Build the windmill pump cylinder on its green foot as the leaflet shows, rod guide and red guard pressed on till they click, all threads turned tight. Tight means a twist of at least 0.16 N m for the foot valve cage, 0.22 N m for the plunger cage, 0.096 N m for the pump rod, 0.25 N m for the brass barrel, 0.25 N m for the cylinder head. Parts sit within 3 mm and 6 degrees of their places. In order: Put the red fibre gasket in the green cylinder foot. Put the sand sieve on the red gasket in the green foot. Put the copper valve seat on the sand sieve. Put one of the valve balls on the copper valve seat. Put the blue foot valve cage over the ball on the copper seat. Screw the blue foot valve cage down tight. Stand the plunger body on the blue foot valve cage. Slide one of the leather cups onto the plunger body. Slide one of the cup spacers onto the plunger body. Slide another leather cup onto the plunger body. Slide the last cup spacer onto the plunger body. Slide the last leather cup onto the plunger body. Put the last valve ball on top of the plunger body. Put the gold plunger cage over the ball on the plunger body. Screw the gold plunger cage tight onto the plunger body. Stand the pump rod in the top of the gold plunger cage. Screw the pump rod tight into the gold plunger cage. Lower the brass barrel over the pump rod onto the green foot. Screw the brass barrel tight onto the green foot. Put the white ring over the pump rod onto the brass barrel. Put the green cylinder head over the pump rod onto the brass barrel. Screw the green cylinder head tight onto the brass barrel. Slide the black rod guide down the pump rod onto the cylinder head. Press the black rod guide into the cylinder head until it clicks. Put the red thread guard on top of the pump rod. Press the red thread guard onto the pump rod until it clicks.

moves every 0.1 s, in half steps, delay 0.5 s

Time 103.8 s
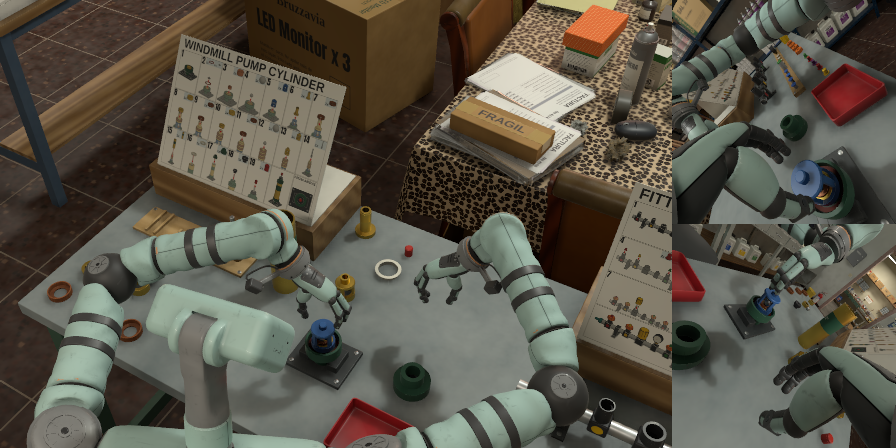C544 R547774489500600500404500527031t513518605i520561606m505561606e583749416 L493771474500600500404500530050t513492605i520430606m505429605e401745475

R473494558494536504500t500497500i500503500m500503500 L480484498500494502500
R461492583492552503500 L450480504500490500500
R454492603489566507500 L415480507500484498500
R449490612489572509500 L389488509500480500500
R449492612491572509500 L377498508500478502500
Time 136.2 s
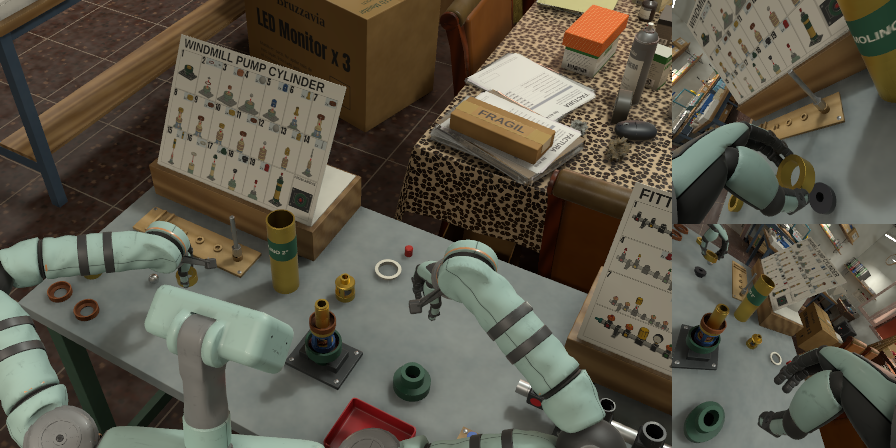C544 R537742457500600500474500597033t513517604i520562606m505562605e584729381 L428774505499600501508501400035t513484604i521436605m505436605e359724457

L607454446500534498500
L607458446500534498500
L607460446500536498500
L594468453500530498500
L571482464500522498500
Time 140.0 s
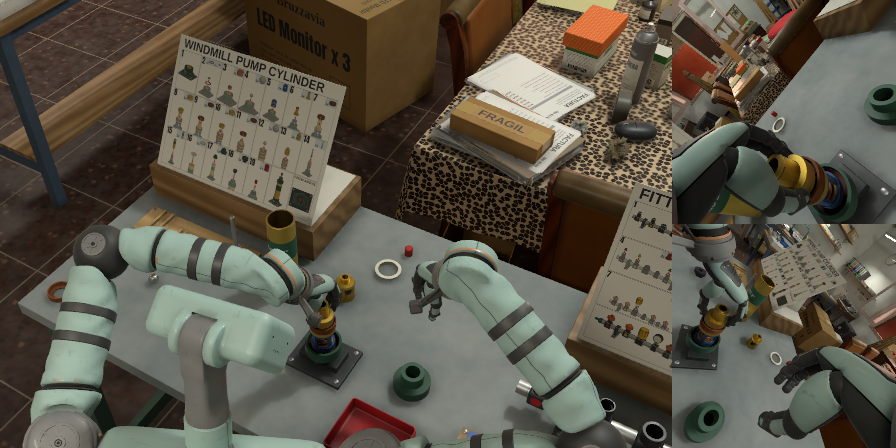C544 R537742457500600500474500597033t513517604i520562606m505562605e584730381 L493768473500600500441500420035t513484604i520437605m505437604e405720467

Lt500497500i500501500m500501500
Lt500501500i500499500m500499500
Lt500501500i500499500
Lt500502500i500498500m500498500
Lt500502500i500498500m500497500
Lt500506500i500494500m500494500
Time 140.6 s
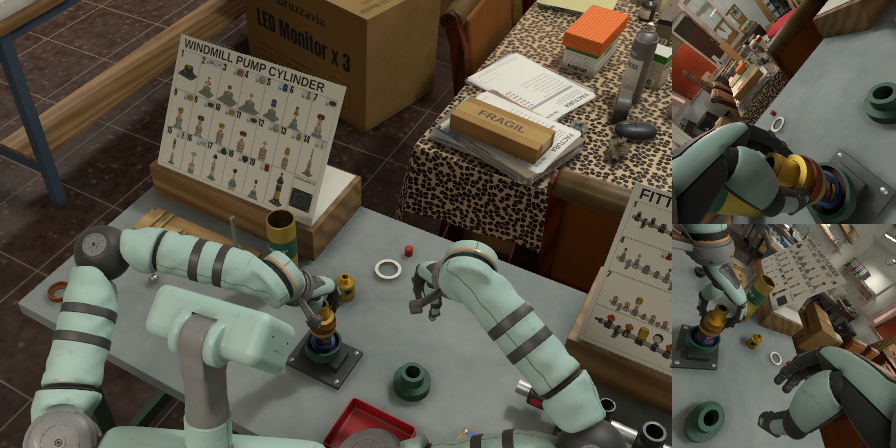C544 R537742457500600500474500597033t513517604i520562606m505562605e584730381 L493769473500600500441500420036t513485604i520436605m505436605e405720467

Lt500511500i500489500m500489500
Li500491500
hold
hold
hold
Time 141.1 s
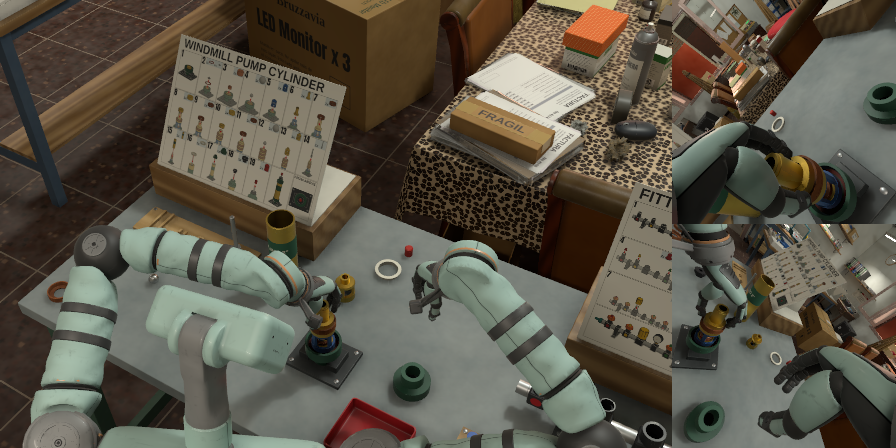C544 R537742457500600500474500597033t513517604i520562606m505562605e584730381 L493768473500600500441500420041t513487604i520434605m505434605e405720467

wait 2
L496494498
L496484498
L498470498
L498450498
L496436498
L494450498
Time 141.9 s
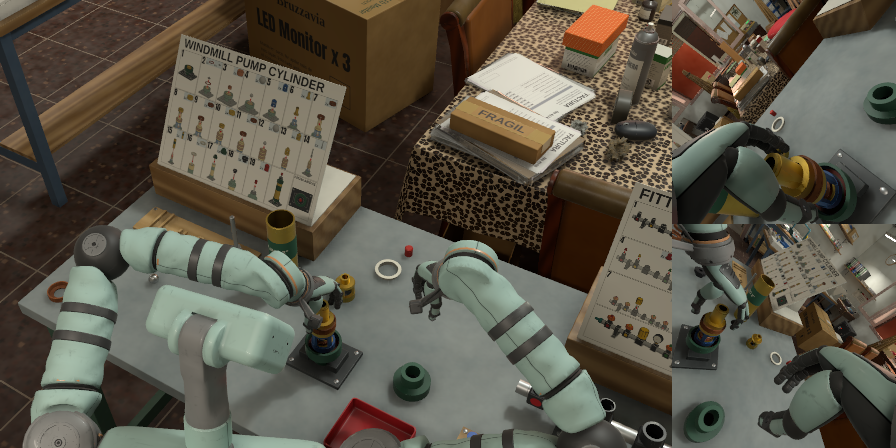C544 R537742457500600500474500597033t513517604i520562606m505562605e584730381 L493768473500600500441500420061t513498604i520424605m505423605e405720467

L488472501
L461482511500496500500
L432486521500492500500
L404492526500490500500
L383496533500488500500
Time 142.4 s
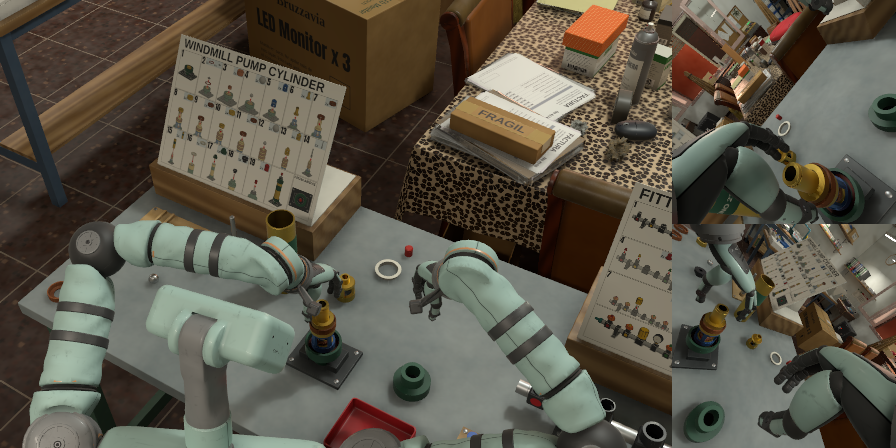C544 R537742457500600500474500597033t513517604i520562606m505562605e584730381 L493759473500600500441500420062t513498604i520424605m505423605e404715464

L377498536500486500500
L377502536500486502500
L377506534500488502500
L377508536500488502500
L377510536500486502500
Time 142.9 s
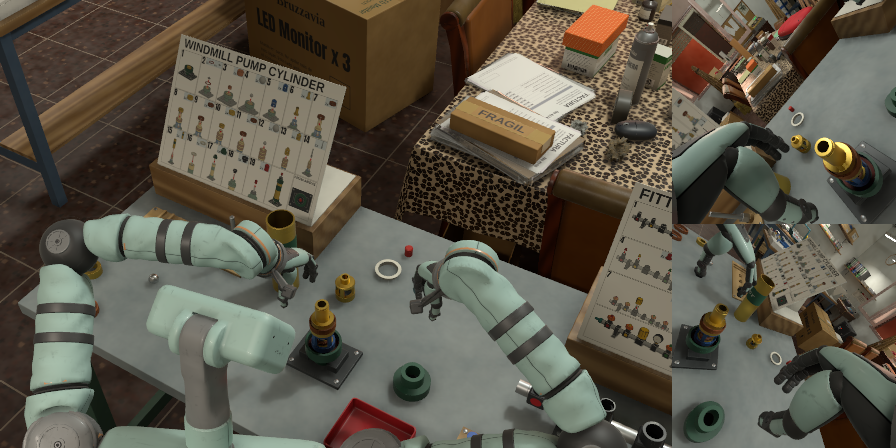C544 R538742457500600500474500597033t513517604i520562606m505562605e584730381 L479754478500600500445500417062t513498604i520424605m505423605e390714464

L377510536498486502500
L377512536500488502500
L379516537500488502500
L379516537500486502500
L379518535500486502500
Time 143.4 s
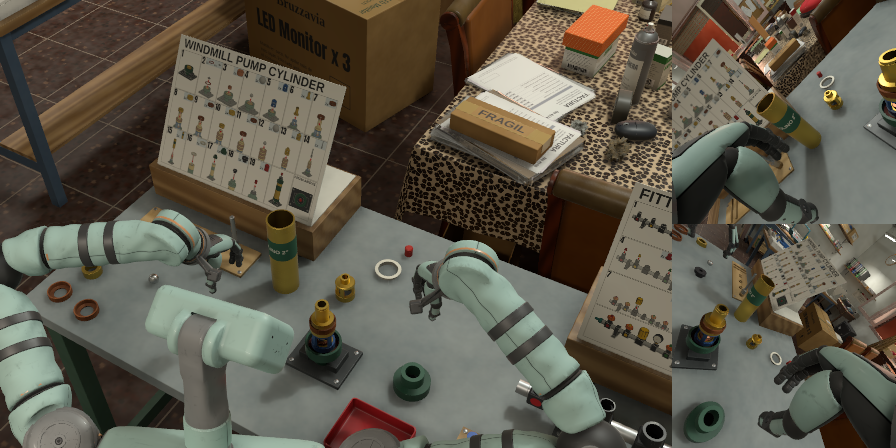C544 R537742457500600500474500597033t513517604i520562606m505562605e584730381 L445756489501600501455501411062t513498604i520424605m505423605e360720456

L379520535500486500500
L383522535500486500500
L383526535500488502500
L383530535502488502500
L385536535502486502500
